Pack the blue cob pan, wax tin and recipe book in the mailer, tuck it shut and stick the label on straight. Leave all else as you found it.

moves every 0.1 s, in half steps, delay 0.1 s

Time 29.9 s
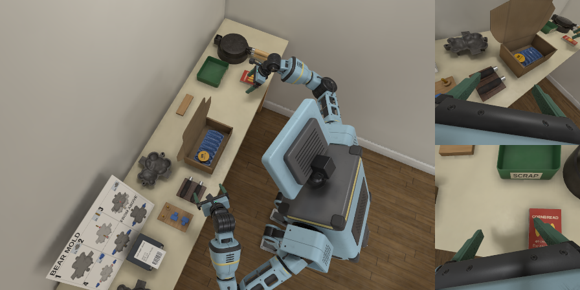C565 R556832504454589506518502598107e651806475 L498814340470557576593500537110e526819232

R557508600504532495500
R552506591502528496500
R533502555502516499500
R510500517502506499500
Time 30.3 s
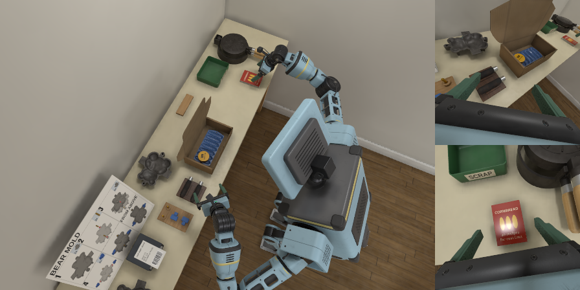C565 R566834522459590516536501593110e653804475 L498814340470557576593500537110e526819232

R500500500
hold
R499506498
R488528491
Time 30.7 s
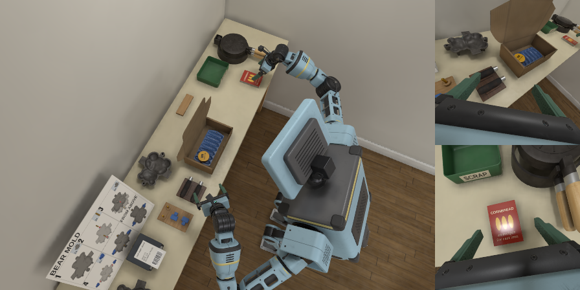C565 R567834522459590517537500593110e653804475 L497814340470557576593500537110e526819232

R479554486
R477564490
R480558500500502500500e490512500
R487546502
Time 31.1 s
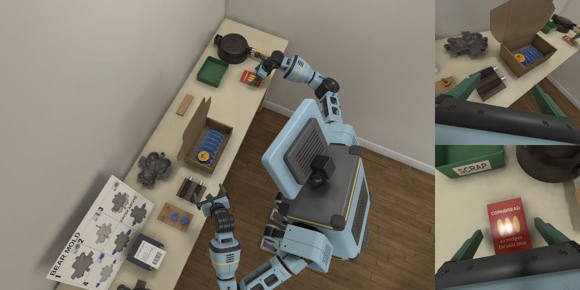C565 R562846520460590517538499593110e652807475 L497814340470557576593500537110e526819232

R493534500
R499518498
R500508500
hold
